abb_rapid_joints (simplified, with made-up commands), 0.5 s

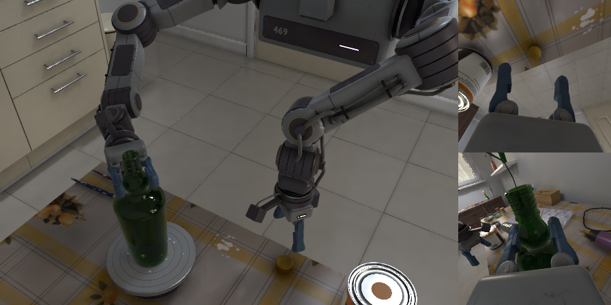R joints 68 45 82 77 -22 -22 79, 552 -119 260, 59 81 0, 81 -59 0, 43. L joints 105 11 48 90 51 -15 129, 402 110 130, 0 -1 -100, -64 -77 1, 72. Torso joints 566. Base. Camera 931 306 793, -65 -40 -65, -53 85 -1
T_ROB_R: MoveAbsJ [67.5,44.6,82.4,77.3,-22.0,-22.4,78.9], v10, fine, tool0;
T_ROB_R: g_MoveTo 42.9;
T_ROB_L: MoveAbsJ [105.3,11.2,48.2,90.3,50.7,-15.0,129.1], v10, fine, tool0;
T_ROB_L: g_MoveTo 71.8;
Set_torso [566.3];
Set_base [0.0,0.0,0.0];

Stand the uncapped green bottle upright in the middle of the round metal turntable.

T_ROB_R: MoveAbsJ [67.4,44.5,82.4,77.2,-22.1,-22.5,78.8], v10, fine, tool0;
T_ROB_R: g_MoveTo 71.9;
T_ROB_L: MoveAbsJ [105.3,11.2,48.2,90.3,50.8,-15.1,129.0], v10, fine, tool0;
Set_base [-0.1,-0.1,0.0];
